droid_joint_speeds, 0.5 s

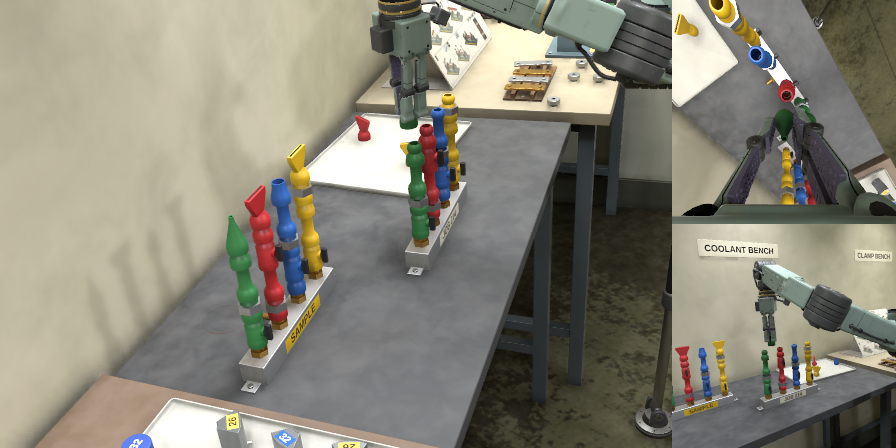R joints -79 110 68 92 67 110 119, 646 224 244, 0 -1 -100, -62 78 -1, 22. Torso joints 618. Base. Camera 540 1376 717, 18 -84 -50, -98 -14 -12

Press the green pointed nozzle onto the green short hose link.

[-0.10, 0.01, 0.05, -0.09, 0.03, -0.01, 0.20, 1.00, 0.002, 0.000, 0.000, 0.000]
